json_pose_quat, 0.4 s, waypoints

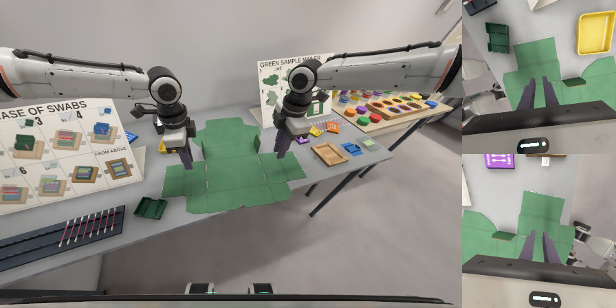R 521 -171 94, 1 0 -100, -98 -20 -1, 20. L 473 141 94, 1 0 -100, 99 11 1, 20. Base. Head 0 48. Camera 149 0 495, 67 0 -74, 0 -100 0
{"right": {"position": [0.521, -0.171, 0.094], "rotation": [0.005, -0.775, 0.632, -0.005], "gripper": 0.020}, "left": {"position": [0.473, 0.141, 0.094], "rotation": [0.004, 0.668, 0.744, 0.005], "gripper": 0.020}, "base": [0.000, 0.000, 0.000], "head": [0.000, 0.837]}

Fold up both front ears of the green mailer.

{"right": {"position": [0.442, -0.231, 0.057], "rotation": [0.003, -0.785, 0.620, 0.000]}, "left": {"position": [0.380, 0.174, 0.058], "rotation": [0.002, 0.680, 0.733, 0.002]}}
